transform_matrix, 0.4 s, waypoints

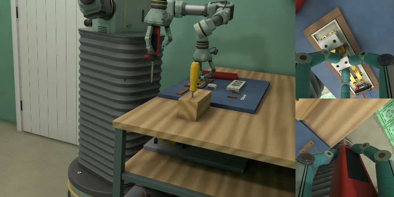R 469 -250 1016, -4 -3 -100, -78 -62 5, 37, tips 0 -23 144, 29 7 146, -21 16 146. L 413 177 845, 1 14 -99, 95 31 5, 22, tips 0 17 131, 18 -7 132, -19 -8 132. Base. Camera 1322 -1196 1180, -65 71 -27, 72 69 6
right matrix: 0.625 -0.780 -0.037 0.469 -0.781 -0.624 -0.026 -0.250 -0.003 0.046 -0.999 1.016; gripper: 0.037; thumb: 0.000 -0.023 0.144; index: 0.029 0.007 0.146; middle: -0.021 0.016 0.146
left matrix: -0.316 0.949 0.006 0.413 0.940 0.313 0.136 0.177 0.127 0.048 -0.991 0.845; gripper: 0.022; thumb: 0.000 0.017 0.131; index: 0.018 -0.007 0.132; middle: -0.019 -0.008 0.132
base: 0.000 0.000 0.000

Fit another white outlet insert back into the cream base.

right matrix: 0.625 -0.780 -0.038 0.469 -0.781 -0.624 -0.027 -0.250 -0.002 0.046 -0.999 1.017; gripper: 0.022; thumb: 0.000 0.002 0.131; index: -0.009 -0.009 0.123; middle: 0.014 -0.002 0.122
left matrix: -0.316 0.949 -0.018 0.416 0.945 0.316 0.084 0.175 0.086 0.010 -0.996 0.844; gripper: 0.008; thumb: 0.000 0.015 0.130; index: 0.009 -0.005 0.127; middle: -0.010 -0.006 0.127
base: 0.000 0.000 0.001
